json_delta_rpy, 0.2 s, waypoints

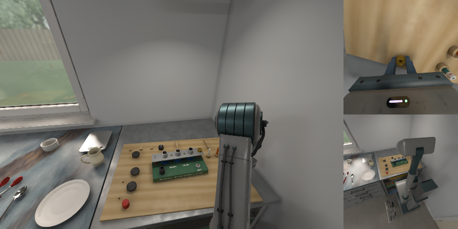R 432 -297 927, 0 -1 -100, 93 37 0, 25. Base. Camera 14 137 1538, 87 -13 -48, -14 -99 0

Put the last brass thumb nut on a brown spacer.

{"arm": {"position": {"x": 0.2, "y": 0.4, "z": 26.4}, "rotation": {"roll": 0.0, "pitch": -0.1, "yaw": 0.0}, "grip": 0.14}}
